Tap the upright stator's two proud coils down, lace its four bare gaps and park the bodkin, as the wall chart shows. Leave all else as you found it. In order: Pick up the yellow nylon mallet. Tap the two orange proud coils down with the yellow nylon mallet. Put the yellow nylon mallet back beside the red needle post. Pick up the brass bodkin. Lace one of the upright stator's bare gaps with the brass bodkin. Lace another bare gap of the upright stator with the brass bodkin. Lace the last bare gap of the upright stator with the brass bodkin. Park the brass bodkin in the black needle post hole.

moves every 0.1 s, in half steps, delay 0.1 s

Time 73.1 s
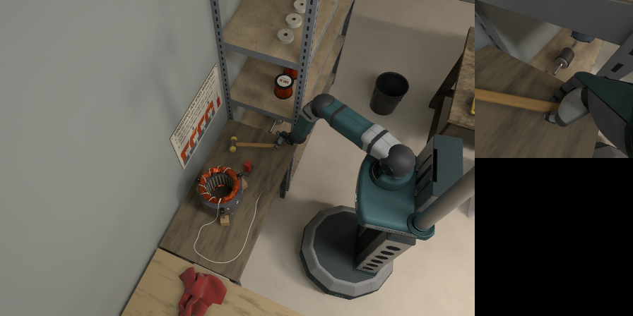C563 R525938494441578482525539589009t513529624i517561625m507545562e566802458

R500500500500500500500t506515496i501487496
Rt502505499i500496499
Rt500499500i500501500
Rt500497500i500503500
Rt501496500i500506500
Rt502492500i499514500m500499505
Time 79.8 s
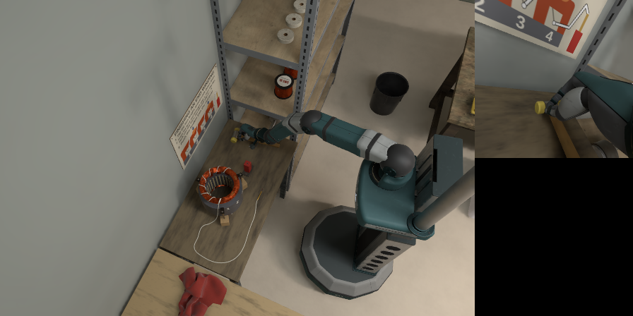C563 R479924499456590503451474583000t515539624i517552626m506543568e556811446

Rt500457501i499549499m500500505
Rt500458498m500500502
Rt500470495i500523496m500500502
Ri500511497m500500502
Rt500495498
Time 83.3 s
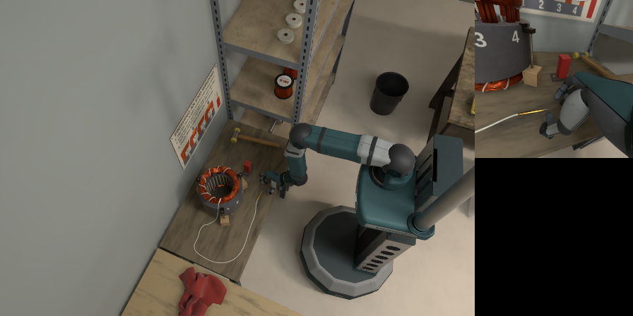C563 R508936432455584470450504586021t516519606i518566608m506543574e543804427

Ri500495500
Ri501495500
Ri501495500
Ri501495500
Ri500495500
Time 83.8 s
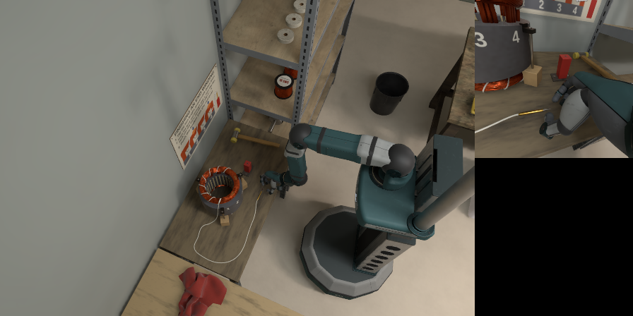C563 R508936432455584470450503586017t516519606i519559608m506543574e543804427

Ri500495500
Ri500495500
Rt500501500i500499500
Rt500504499i500498498m500500499
Rt500505500i500498500m500501500
Rt500505500
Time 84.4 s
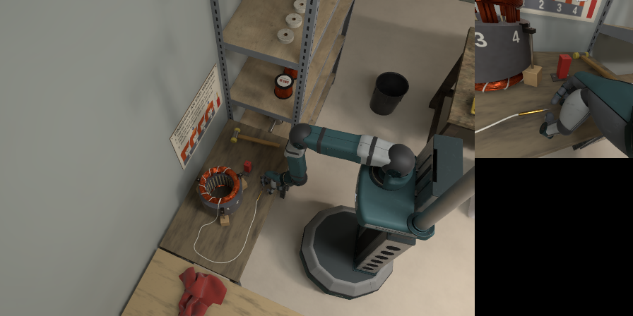C563 R508936432455584470450503586013t516520606i519554608m506543574e543804427

Rt501504501m500500501
Rt501505500
Rt501505500
Rt500505500
Rt500505500
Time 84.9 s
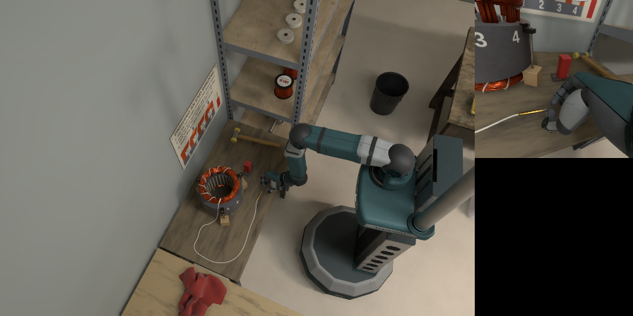C563 R508936432455584470450503586004t517528607i519552608m506543574e543804427

Rt500505500
R500504500t500505500
R499514503t500505500
R497522503t500505500
R495526504t500505500
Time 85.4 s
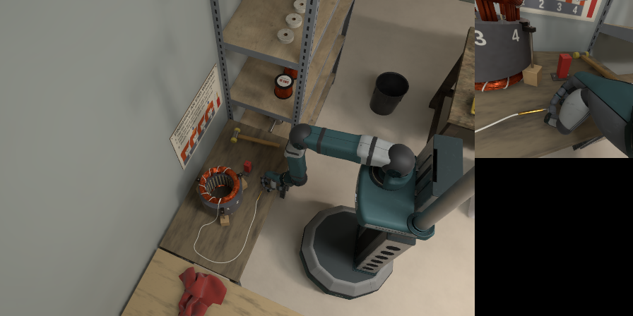C563 R508937432455584470450503586000t517535607i519552608m506543574e543805427

R495526504t500505500
R497524503t500505499
R497522503t501502498i501497498m500500499
R490512508m500500497
R483506512t501502498i501496498
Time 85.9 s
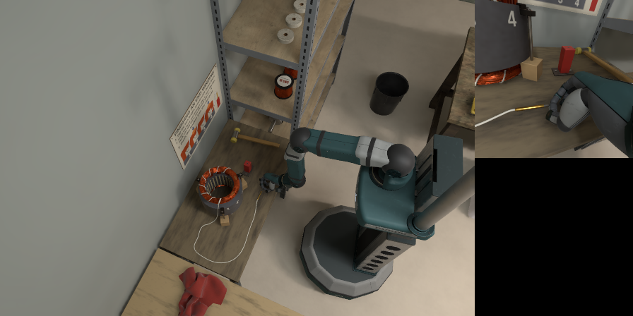C563 R506943433455584471450503586000t517541607i519552608m506543574e544811426

R472504517t500504498i500496498m500500497
R469502521t500505498i500496498m500500497
R470502518i501496498m500500497
R473502513498502501500m500500497
R475502506497502503500m500500497
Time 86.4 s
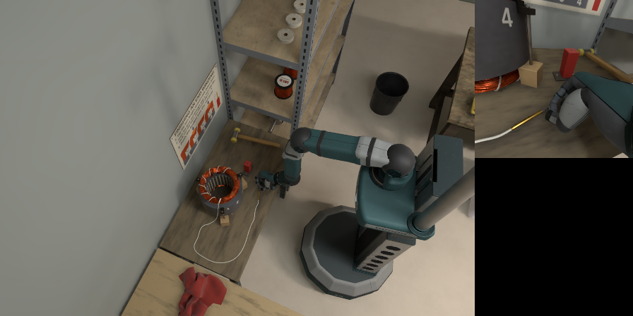C563 R500943437455584471450503587000t518540606i519550607m506544569e544812427

R475502500496504508500m500500497
R479502494497504509500m500500497
R480502492495504510500m500500497
R482502489495504510500
R483502487495504510500m500501498
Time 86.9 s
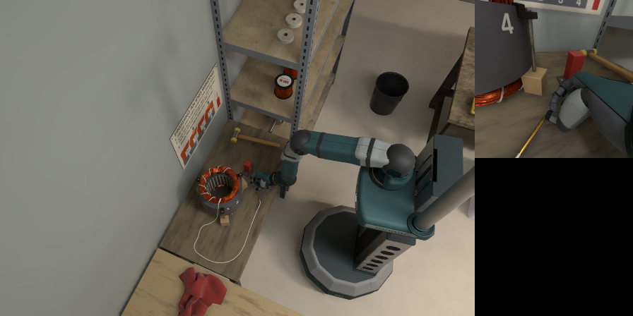C563 R494943436449581470453503588000t518540606i520550607m506544565e544814425

R487502485495504510500
R489502485495502510500t500502500i499498500m500501499
R490502482496502508500m500500501
R493502483497500505500t500501499i500499499m500500503
Rt500502499m500499504
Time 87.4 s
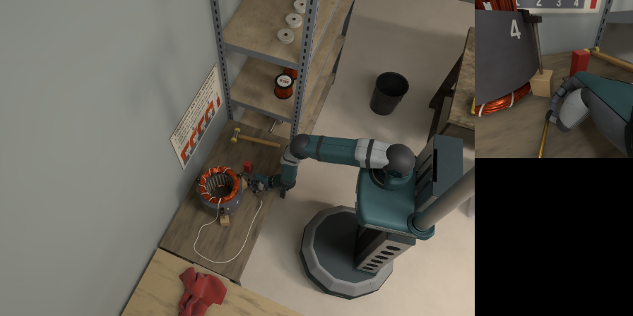C563 R490943433442575468455504589000t518540606i519551608m506545563e544817422

Rt501505498i501496498
R499502498t500505498i500495498m500500499
Ri500495498
R501500502503500503500
R505496509509500516500m500501498
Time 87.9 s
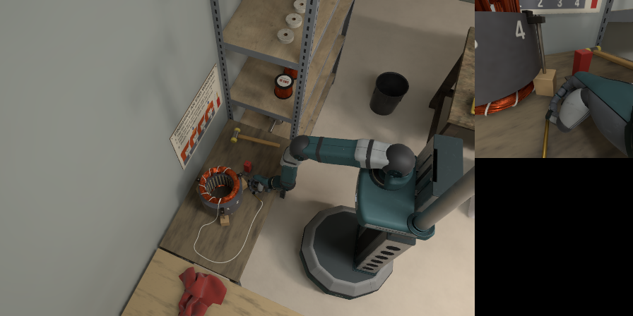C563 R490943431442574467454504589000t518540606i519551607m507544565e544818421

R508494512515500527500
R509492510519500532500
R508492506519498532500m500500499
R507494502521498531500
R504496501521498531500
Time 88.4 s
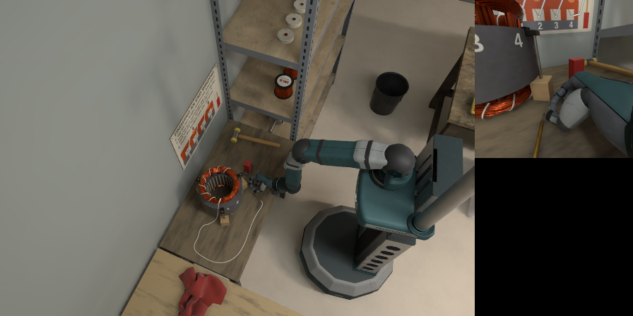C563 R491941434428564475455483588000t517540606i519550607m507545563e547826422

R504498499521498531500
R500500494517498526500t500502499i500498499
R496502487509496516500t500501499i500499499m500500502
R487506481502496506500m500499503
R484506476500494500500m500499504
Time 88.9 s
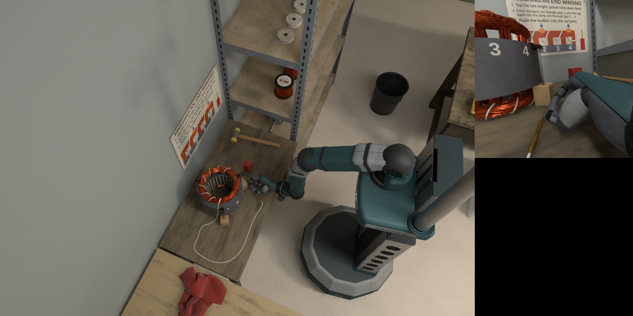C563 R491940433415550481459461582000t518540606i519551608m507545563e553839419

R483506472500494500500t500500499
R483504468500492500500i501499499m500500502
R483504466500492500500
R484504465500492500500m500500501
R487504466500492500500
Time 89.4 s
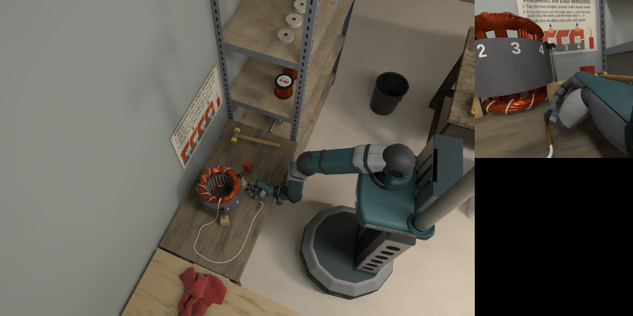C563 R487940425416549476454461580000t519540605i520552607m507544567e551839415

R492504469500494500500t499499500
R496504476500494500500
R499504485
hold
hold
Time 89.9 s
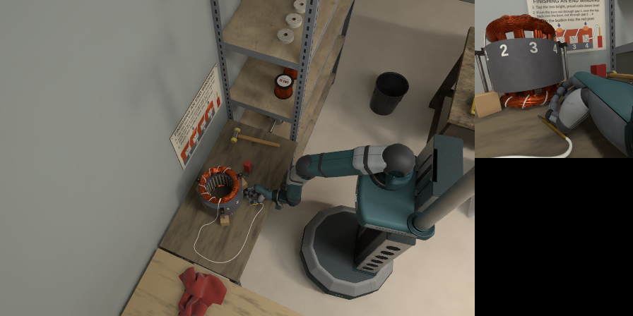C563 R485940418418549472450461577000t519541605i520552607m507544568e550840411

hold
R500504487500498500500
R500504473500494500500
R502504466500494500500
R504504467500494500500
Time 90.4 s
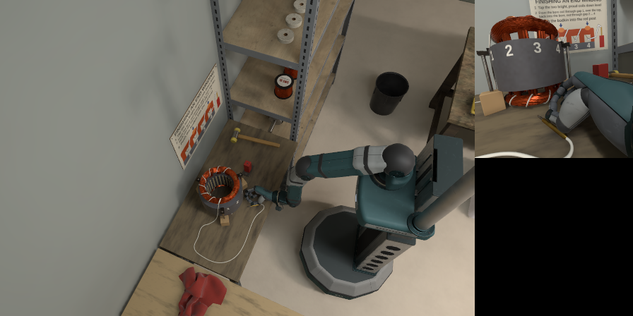C563 R485940416418549470449461576000t519541605i520552607m507544568e550840410

R504504480500496500500
hold
Ri500499500
hold
R500502500501500497500t499498500
R499490504505500484500t499496501i500503500m500500502
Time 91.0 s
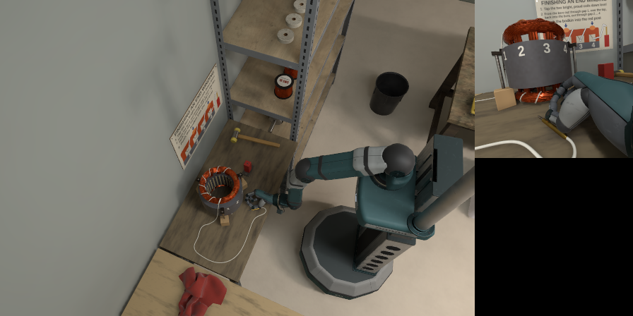C563 R486940411419549468447461575000t519541605i520552607m507544568e550839408

R501478510508498468500t499491501i499509500m500500505
R502476514512496460500t499489501i498514501m500500506
R508486510514494460500
R511492507514492460500
R515494506514490460500
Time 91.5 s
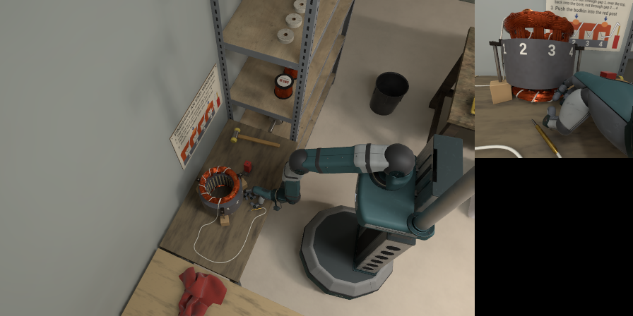C563 R487937413435570471436469571009t517530606i518564608m507544573e542823410

R520494502514488460500i499500499
R525496500514486460500
R529496499515484462500t500501500i500499499
R530496496513482462500i500499500
R535498493513478462500
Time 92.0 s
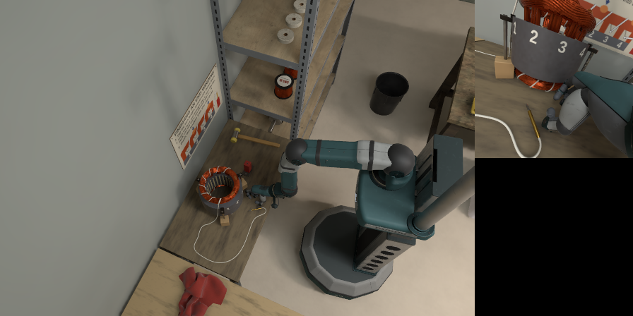C563 R494937414466591477421485559011t517528606i517566607m507544574e538806412

R537498492512478467500
R525498494508486479500i500499500
hold
hold
R500500500
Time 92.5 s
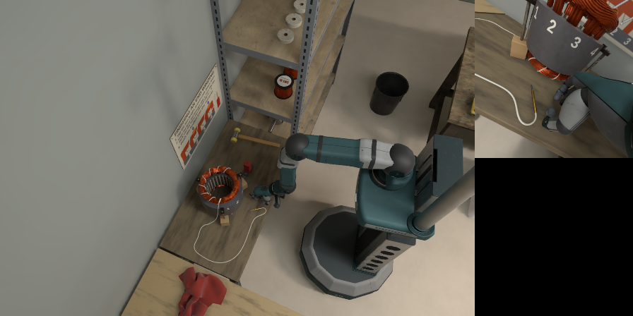C563 R501937413490598482412500547010t517529606i518565608m507544574e538798412

R499500498
R498502488495504504500
R495506478489510506500
R496510474488512508500
R496512474488510508500
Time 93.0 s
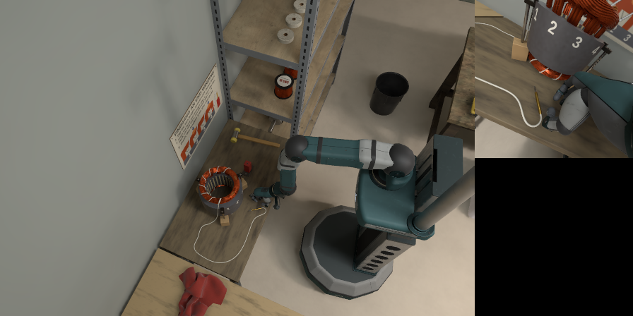C563 R501937410487596477414500551010t517529606i518565608m507544574e538799410

R497514478489508506500
R497514484493506504500
R497514490495504504500
R500518494
R499522498
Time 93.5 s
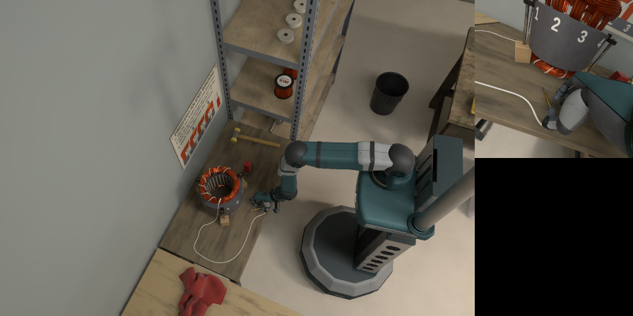C563 R500941406481594472417500556010t517529606i518565608m507544574e537804407

R500522500
R501514502
Rt500500501
R500508500
hold
Rt499504501i500496501
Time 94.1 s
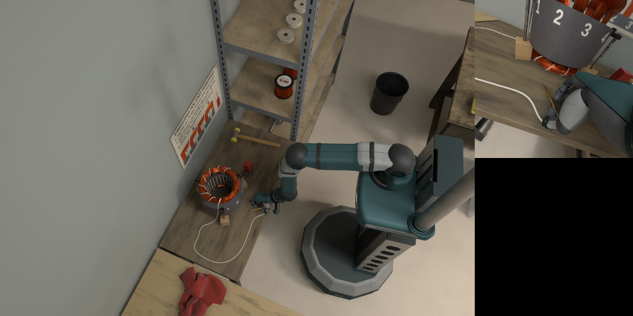C563 R500943406481594472417500556009t518530606i518564607m507544574e538807407

Rt500504501
hold
Rt500503500i501495500
hold
Rt499502500i500495500
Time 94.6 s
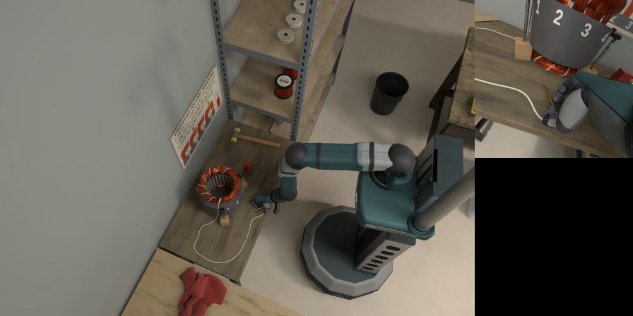C563 R500943406481594472417500556003t519533606i518559607m507544574e538807407

R502508499t499497501i500496501
Ri500496501
Ri500496501
Ri500496501
Ri500496500
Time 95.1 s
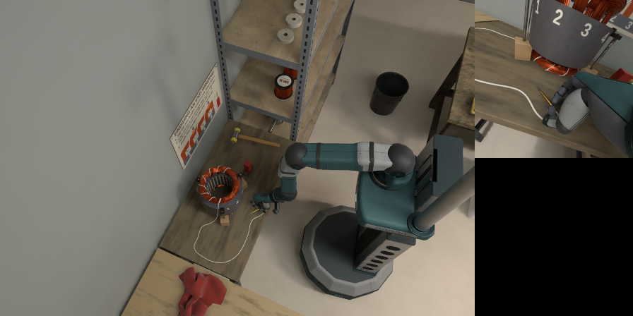C563 R499944406480594472417500556001t518532606i519554607m507544574e538807407

Ri500496500
Ri500496500
Rt499500500i500500501
Rt499503500i500498499m500500499
Rt500504499i501497498m500500497
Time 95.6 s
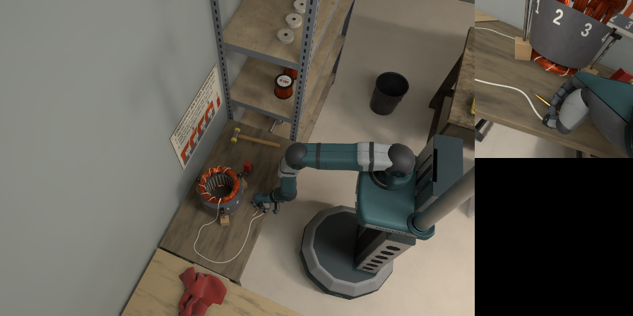C563 R499944406480594472417500556000t518532605i519550607m507544574e538807407

Rt500504499i501496498
R503508503t500504499m500500497
R504508505m500500497
hold
Rm500500497
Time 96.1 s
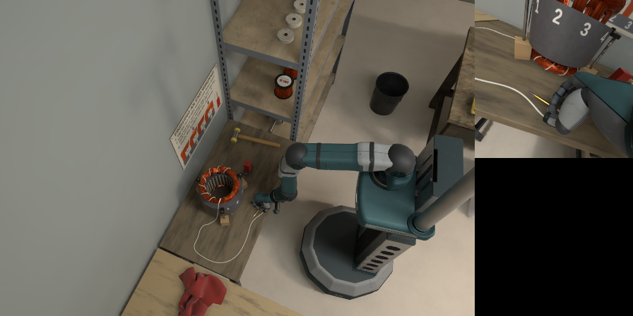C563 R500944406480594472417500556000t520535606i520551607m507544569e538807407

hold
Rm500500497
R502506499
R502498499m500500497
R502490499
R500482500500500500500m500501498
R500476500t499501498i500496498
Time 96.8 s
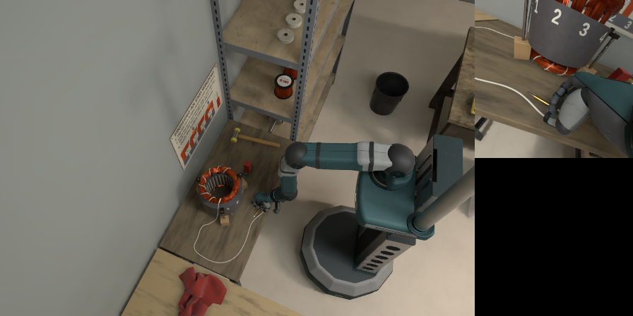C563 R500943407481594472417500556000t519535606i520551608m507544564e538806408

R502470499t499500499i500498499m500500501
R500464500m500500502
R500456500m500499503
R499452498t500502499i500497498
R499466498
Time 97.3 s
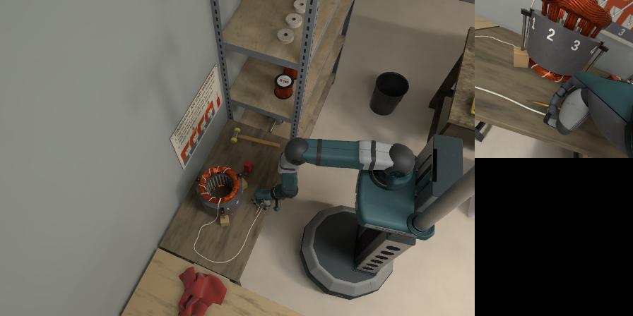C563 R500935407481594472417500556000t518534606i519551608m507544565e537798408

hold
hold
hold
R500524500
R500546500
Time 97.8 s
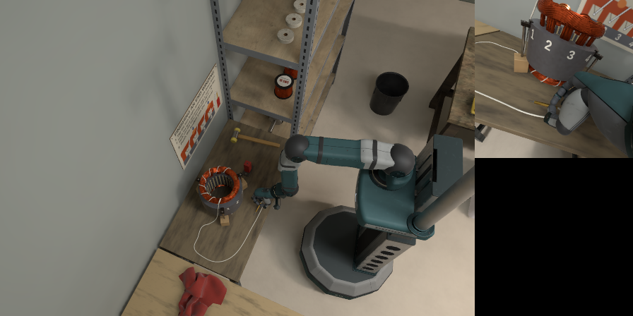C563 R500930406481594472417500556000t518535606i519551608m507544566e537794408

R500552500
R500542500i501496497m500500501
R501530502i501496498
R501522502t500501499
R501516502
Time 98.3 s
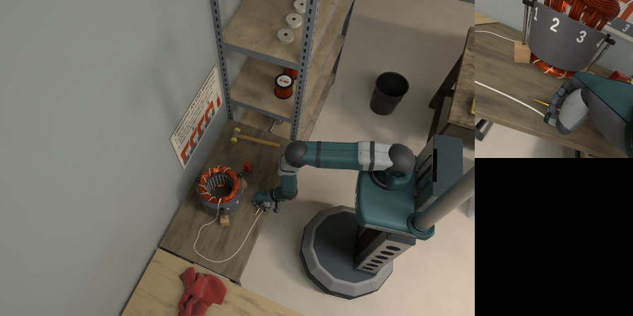C563 R500941406481594472417500556000t518535606i519551608m507544567e537804408

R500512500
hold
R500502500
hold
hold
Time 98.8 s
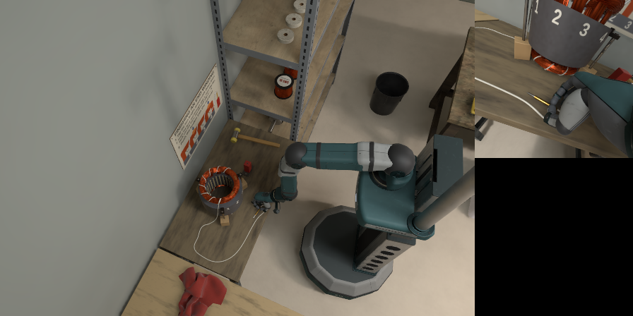C563 R500943406481594472417500556000t518535606i520551608m507544567e538807408

Rt500501500i500498499
Rt499500500i500499500
Rt500498500i500502500
Rt500495500i500505500
Rt500491501i499514500m500500502
Rt499492501i498513500m500500504
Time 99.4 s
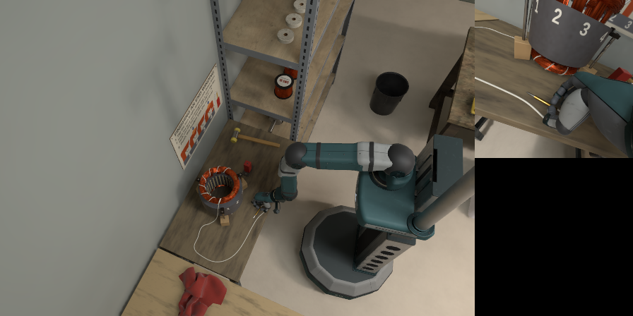C563 R500943406481594472417500556002t518532606i520554608m507544567e538807408

Rt499494501i498511500m500500505
Ri499502500m500500504
Rt499498500i500499500m499500503
hold
R503498501509488495500t499503500
R503496501525466486500t500504500i500499500m500500501
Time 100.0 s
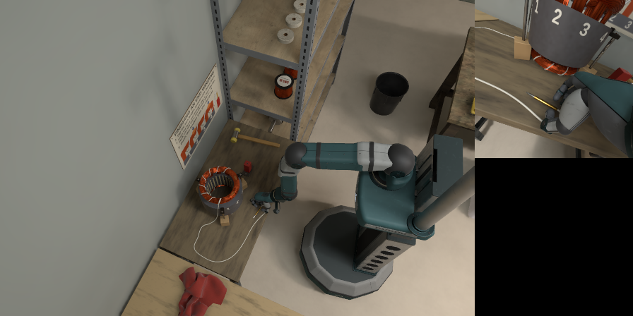C563 R500943406481594472417500556013t518525606i518564608m506543573e538807408

R503496501529462484500t500504500
R503496501516478491500t500500499
Rt500502499i500496499m500500499
Rt500500499i500499500m500501500
R500500500500500500500t500503500i500497499m500500499
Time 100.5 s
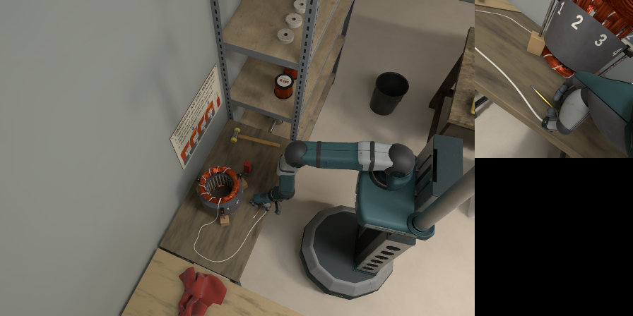C563 R501943407493598484408500538009t517528606i518563608m506543574e537803407

R499502498t500501501i500501500m500500501
R499506498i500501500
R499508498
R499508498
hold
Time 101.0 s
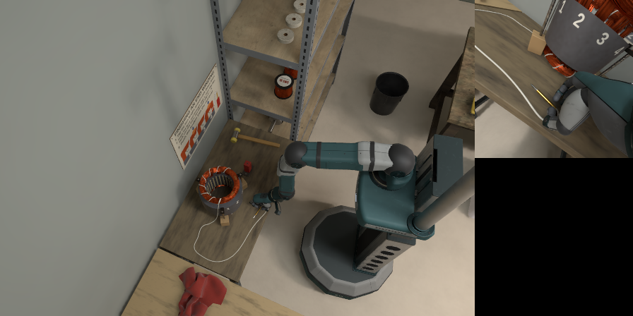C563 R501944407494598484408500538007t517531606i518562607m506543574e537804407

R498506501
R498506501t501500501i500501501
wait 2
Rt500504501i500496501
hold
Ri500496500
Rt500503500i500495500
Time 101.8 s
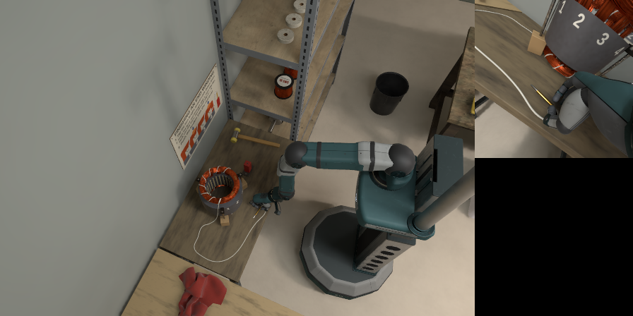C563 R501944407493598484408500538003t518534606i518560608m506543574e537804407

hold
Rt500497500i501496500
Ri501496501
Ri500496501
Ri500496501
